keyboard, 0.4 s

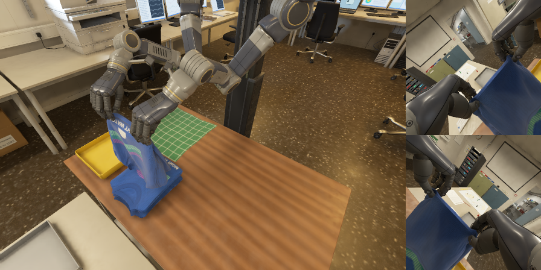R -283 387 512, -9 96 -25, -32 -26 -91, 1, tips 15 43 122, 22 59 125, 4 60 124, -12 56 122, -28 57 109. L -160 387 414, -22 97 -13, 82 26 52, 2, tips 16 -41 123, 20 -59 126, 4 -57 125, -12 -52 122, -28 -53 109. Base. Camera 1514, 1 68 73, 100 -1 0

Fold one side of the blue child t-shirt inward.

R> a37 f10 s46 k2 j1 x1 L> a37 f10 s45 k1 j2 x2
